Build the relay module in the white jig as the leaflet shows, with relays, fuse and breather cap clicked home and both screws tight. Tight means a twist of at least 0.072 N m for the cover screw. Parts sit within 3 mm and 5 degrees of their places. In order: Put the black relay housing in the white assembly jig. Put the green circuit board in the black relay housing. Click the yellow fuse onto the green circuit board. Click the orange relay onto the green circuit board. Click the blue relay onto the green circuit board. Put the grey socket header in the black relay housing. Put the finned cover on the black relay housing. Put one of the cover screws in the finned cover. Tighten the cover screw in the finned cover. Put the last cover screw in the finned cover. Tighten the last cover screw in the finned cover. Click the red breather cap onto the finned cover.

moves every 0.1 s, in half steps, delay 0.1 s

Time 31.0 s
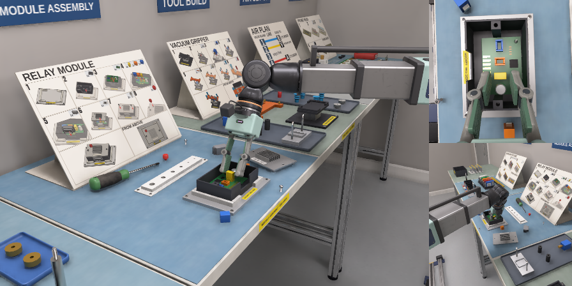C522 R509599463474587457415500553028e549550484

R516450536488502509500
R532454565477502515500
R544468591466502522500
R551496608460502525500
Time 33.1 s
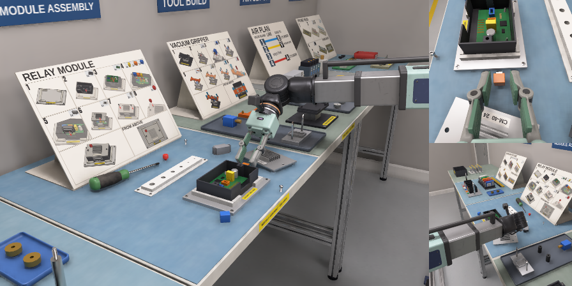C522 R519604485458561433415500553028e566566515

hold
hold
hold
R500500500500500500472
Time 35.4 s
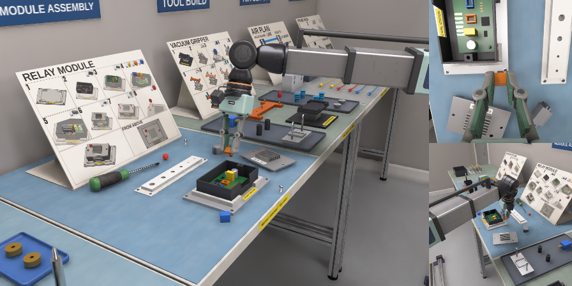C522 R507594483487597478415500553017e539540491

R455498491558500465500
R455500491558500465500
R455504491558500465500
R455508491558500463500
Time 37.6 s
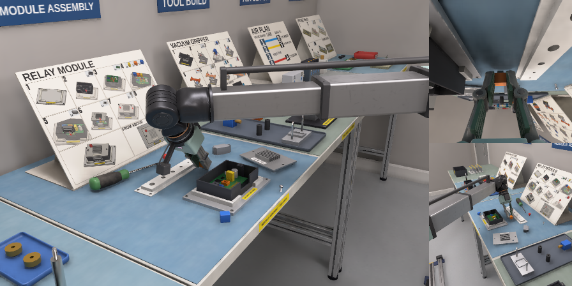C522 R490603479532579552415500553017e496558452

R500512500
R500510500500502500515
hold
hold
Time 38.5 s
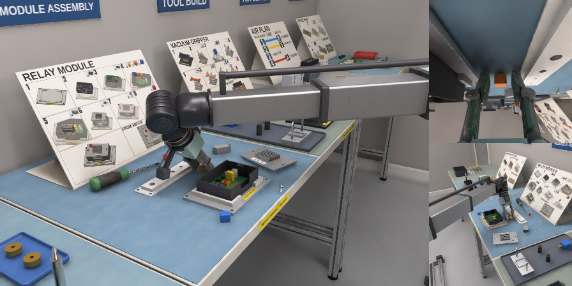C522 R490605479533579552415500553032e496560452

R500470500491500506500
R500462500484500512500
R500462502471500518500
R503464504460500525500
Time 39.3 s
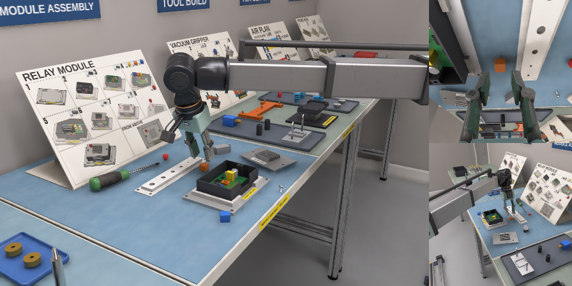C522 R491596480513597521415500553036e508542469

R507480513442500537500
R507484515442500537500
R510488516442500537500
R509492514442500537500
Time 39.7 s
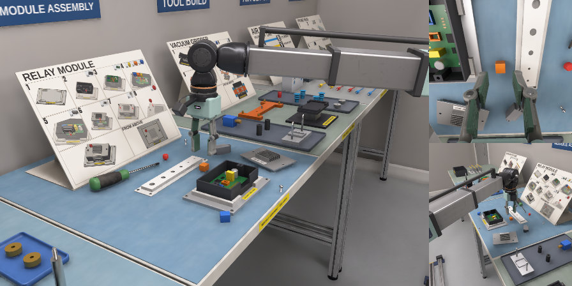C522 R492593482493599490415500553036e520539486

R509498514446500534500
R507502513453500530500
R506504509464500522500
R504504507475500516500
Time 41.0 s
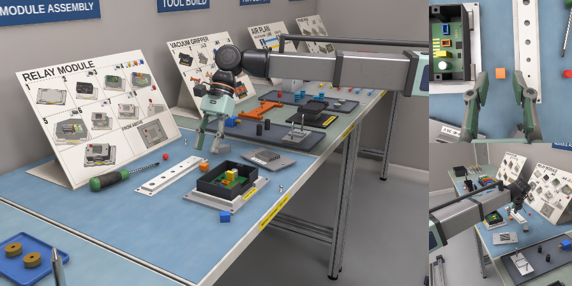C522 R493594485473587458415500553036e533546503

R492548491
R492542493
R497532495
R497522496
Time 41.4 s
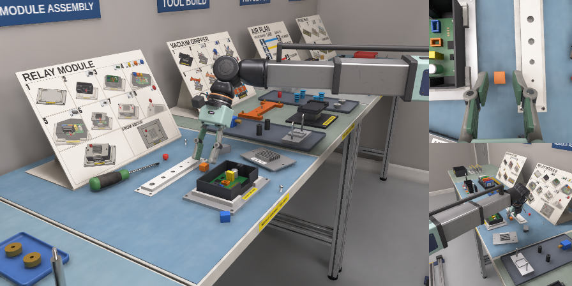C522 R492602483474587458415500553036e531553502

hold
hold
hold
R500500500500500500464
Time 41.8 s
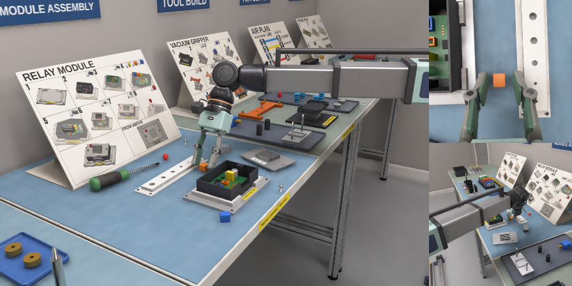C522 R492604483473587458415500553036e531554502

hold
hold
hold
hold
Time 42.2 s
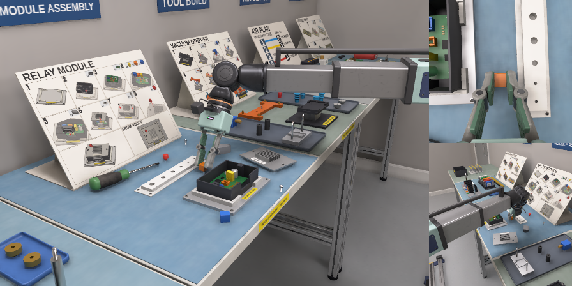C522 R492604483473587458415500553017e531554502

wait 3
R500492500
R502478498
R506456491
R513436475
R526426450
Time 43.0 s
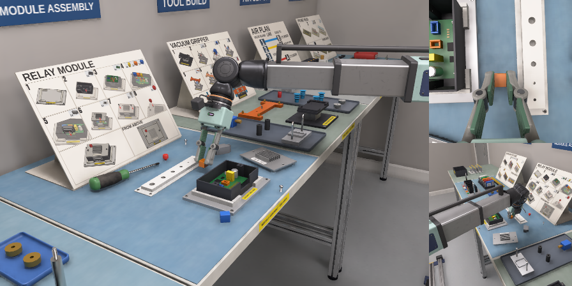C522 R492599482473587458415500553017e532549500

R539430424
R550452399
R556480388
R552510399
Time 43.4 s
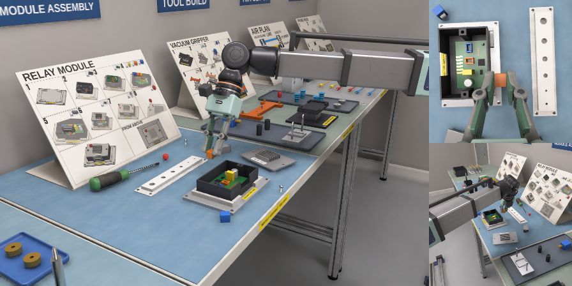C522 R499590468473587459415499553017e539542488

R542530420
R528536449
R514530470
R505520487
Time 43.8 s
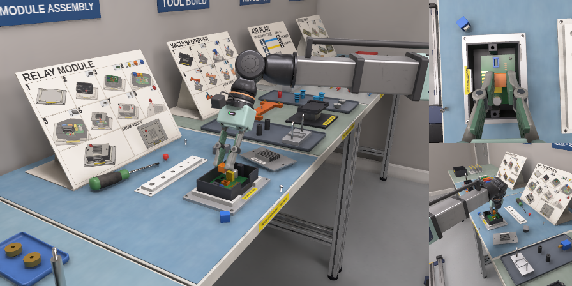C522 R505594457473587458415499553017e545546479

hold
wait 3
R500502502
R502502502500498498500
R502506502
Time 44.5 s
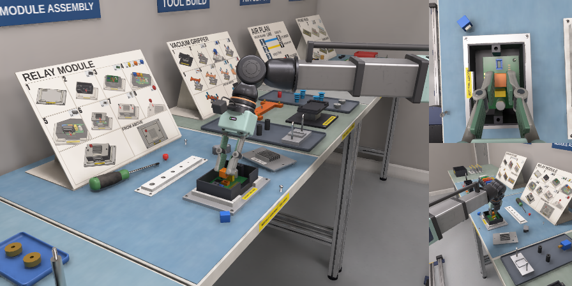C522 R505596457473587458415500553017e545547479

R502508500
R502514500
R502516500
R500520500
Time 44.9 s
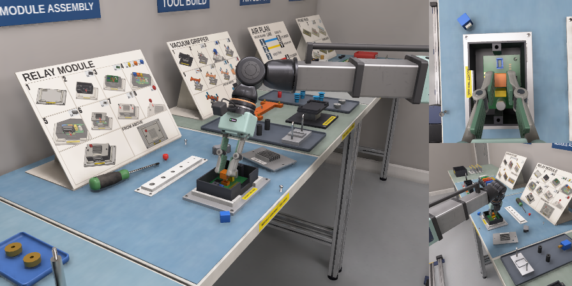C522 R505597457475587458415500552017e545549479

R500520500
R500520500
R500520500
hold
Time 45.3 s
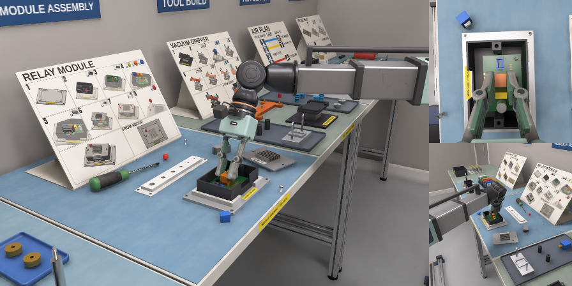C522 R506599457474587457415500552017e545550479

hold
R500508500
R500504500
R500498500
R500492500
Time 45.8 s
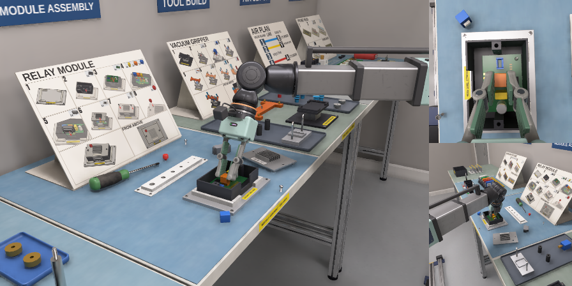C522 R505599457474587457415500552017e545550479

hold
hold
hold
hold
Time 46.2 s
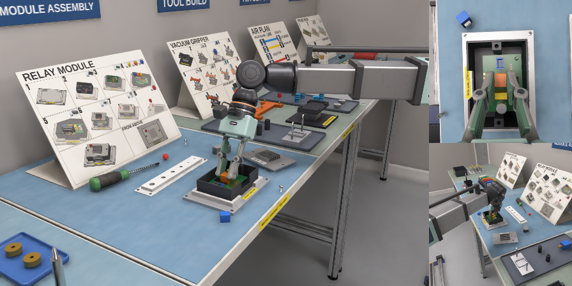C522 R506599457475587458415500552017e545549479

R500502500
R500504500
R500506500
R500506500500500500515
R500506500500500500511
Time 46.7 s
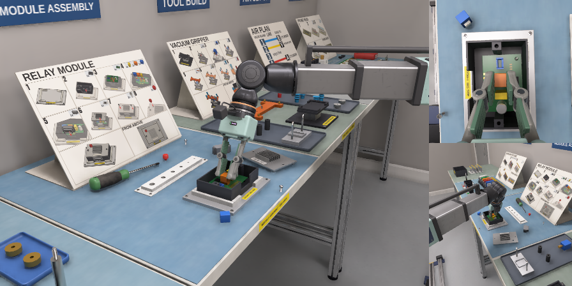C522 R505599457475587458415500552017e545550479

hold
hold
hold
hold
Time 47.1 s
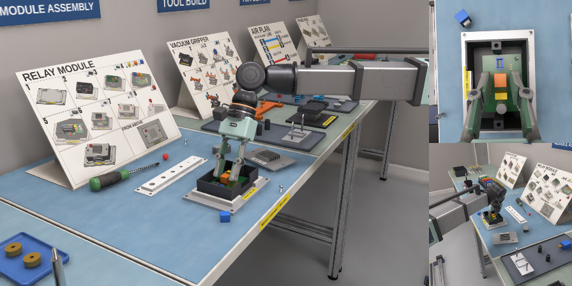C522 R505600457475587458415500552028e545550479

R500490500
R500480500
R499460496502498502500
R500446492508498500500
R500438480518494500500
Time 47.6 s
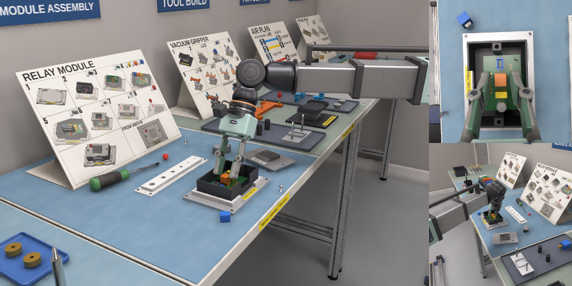C522 R505596457474587458415500552028e545546478

R499442467531490500500
R498456453545486499500
R499472445554482497500
R497486439560480495500
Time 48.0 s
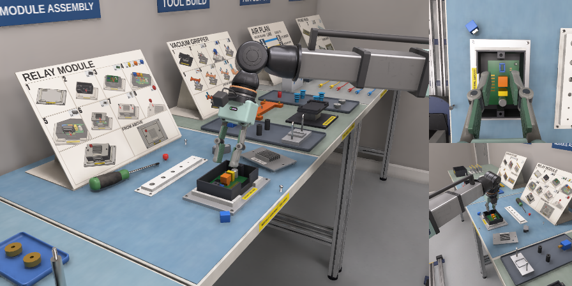C522 R505588451477593473412492546028e543536465

R497496437564478495500
R497500435566478492500
R499502435565478490500
R499506435565478488500
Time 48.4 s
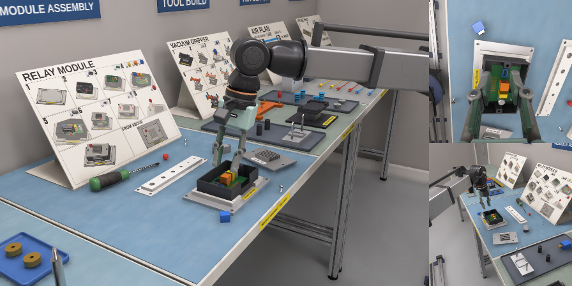C522 R505587443481598499407482533028e540534447

R499508437564478484500
R499510437564478482500
R497514437563478481500
R497518437563480479500
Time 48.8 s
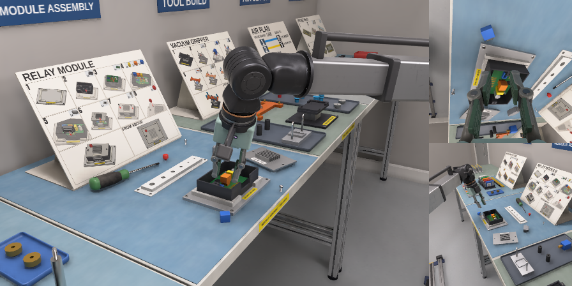C522 R505588432487593536402482512028e535539416

R497522439561482477500
R499528447557484478500
R499530455551486479500
R499530467539490484500
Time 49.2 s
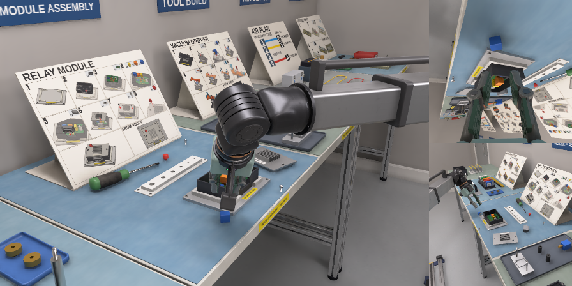C522 R504592423492577563400492498028e531550395

R499526478528492488500
R499518486517496492500
hold
R500504498
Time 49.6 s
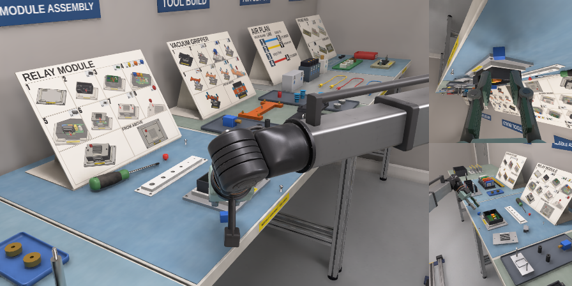C522 R504596419494567574400499493028e530557388

hold
hold
R500508502498498500500
R499516506498496500500
R500530510500492500500
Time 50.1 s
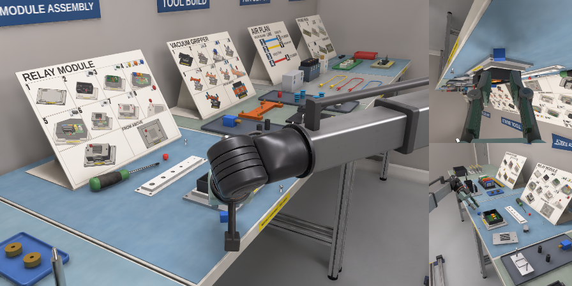C522 R504596419494567574400500492028e530558388

R499540513500490500500
R499542513
R499538513500494500500
R500530510
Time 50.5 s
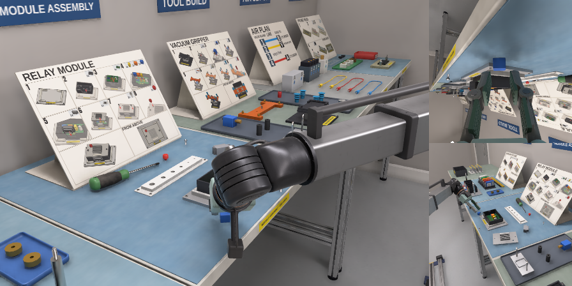C522 R504602421491567574401500488028e531563390

R499520506
hold
hold
hold
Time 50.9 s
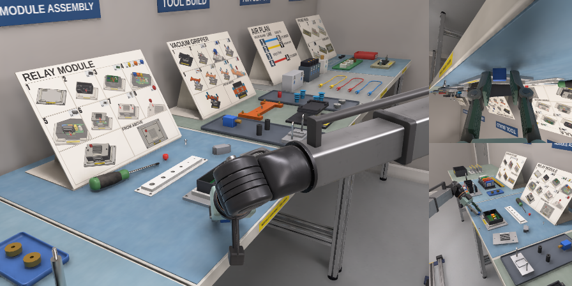C522 R504605422490567574401500487028e532565391

R500500500500500500472
hold
hold
hold
hold
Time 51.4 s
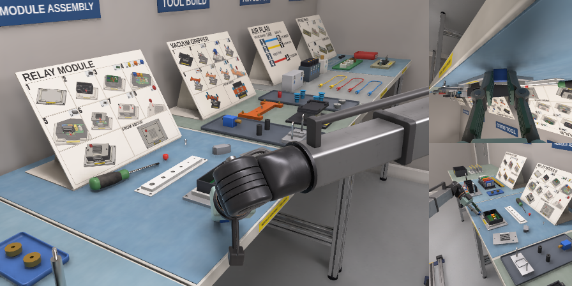C522 R504605422490567574401500487019e532565391

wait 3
R500496500498498498500
R500490500493498495500
R498484498483496489500
R498478498474496481500
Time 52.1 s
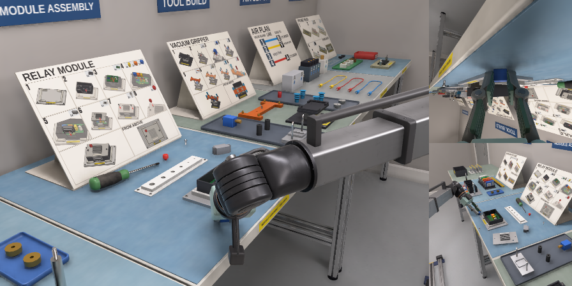C522 R504605422491568572401501486019e531563392

R493476497462492473500
R491476496452490467500
R489478494444486465500
R487482495439486462500
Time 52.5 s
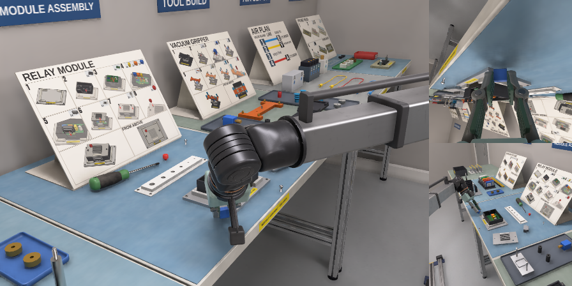C522 R503601421497580560402510482019e528555398

R484484493437484464500
R482486494435482465500
R478486494434482467500
R478488494432482469500
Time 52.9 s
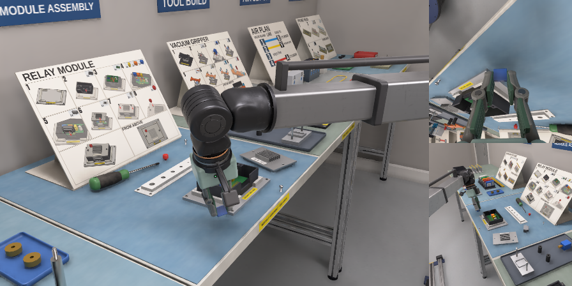C522 R501599420513596526408522466019e515545415

R478490492431482472500
R478492492431482472500
R476494493429482474500
R476498495430484476500
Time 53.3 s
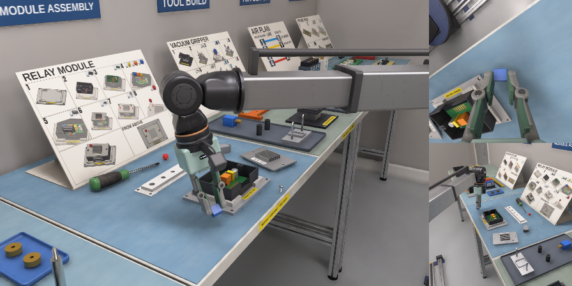C522 R498597419526597496415521451019e507544427

R476502495430486480500
R478508494435486483500
R481516496444488487500
R485522497457492489500
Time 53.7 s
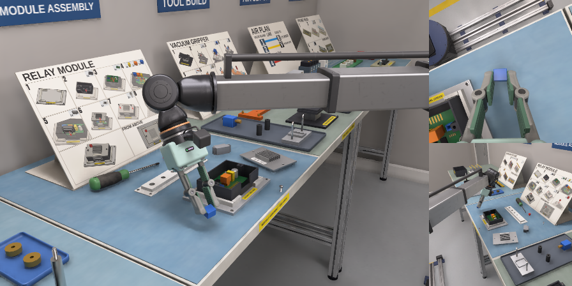C522 R494598418540583462423508437019e495552445

R491524498472496492500
R496522499485498495500
hold
hold
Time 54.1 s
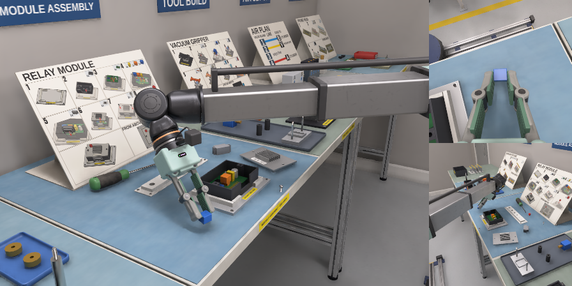C522 R492601418544575450425501434019e492558449

hold
hold
R500502500
R500506500
R500510500
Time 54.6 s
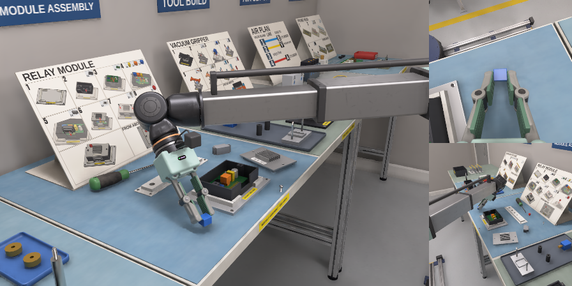C522 R492602418544574450425500434019e492559449

R500512500
R500514500
R500514500
R498514500498500502500
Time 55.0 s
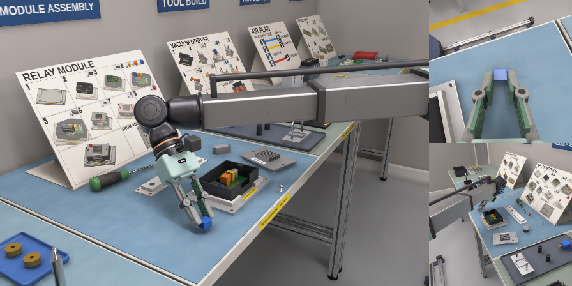C522 R492604418544574450425501434019e492560449

R498510500498500502515
hold
R500506500500500500500
hold
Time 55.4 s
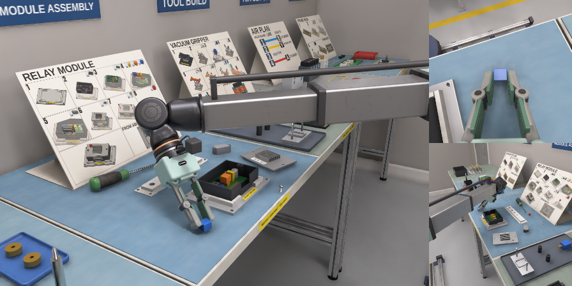C522 R492605418544574449425499434032e492562449

hold
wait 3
R500492500
R500484500502504500500
R500472500506512501500
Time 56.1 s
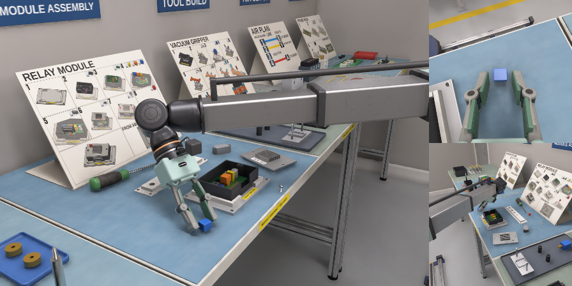C522 R492605418544574449425500434034e492562449

R500464500515522501500
R500462500523538501500
R500464502529554502500
R502468502533570503500
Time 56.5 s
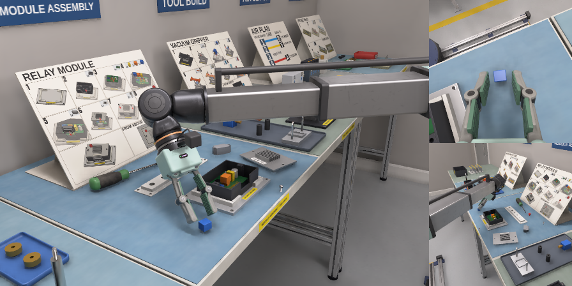C522 R492600418537578450417504445034e497554449

R504472501534580505503
R506476501530586506500
R509480502524590507500
R511480502518594508500
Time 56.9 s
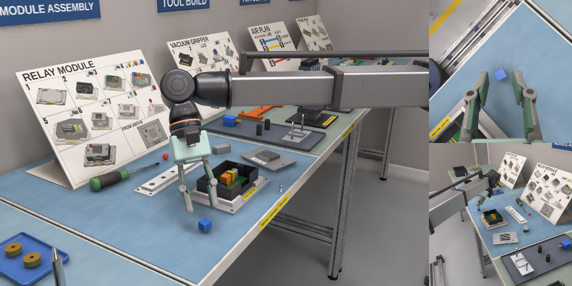C522 R493596418514588454401509486037e511546447

R513484501512594510500
R515488501506594511500
R515490501501594512500
R515496501495586513500
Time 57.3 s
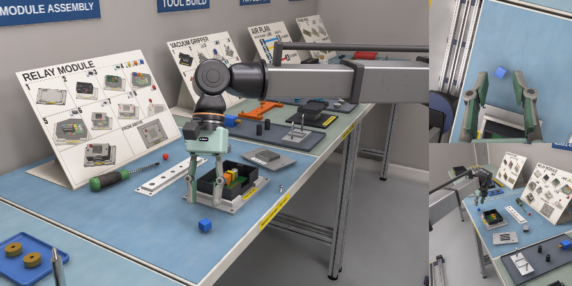C522 R495593418488591460407504537037e528543444

R512500499491576514500
R508504498490558512500
R506504499492542510500
R502504500495524505500
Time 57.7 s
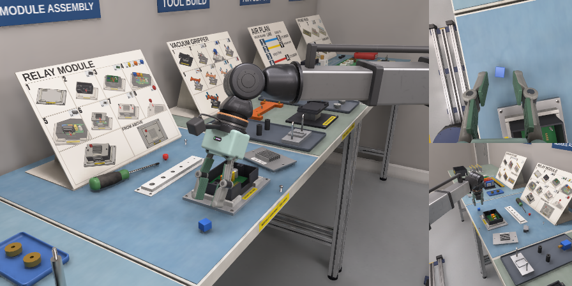C522 R496593418466588466429500570037e541545442

R502502500
hold
hold
hold
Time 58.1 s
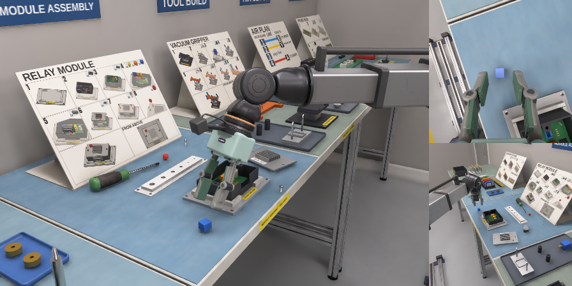C522 R497593418462587467434500575037e542545441

R498508498
R495518497
R492534493
R492546491
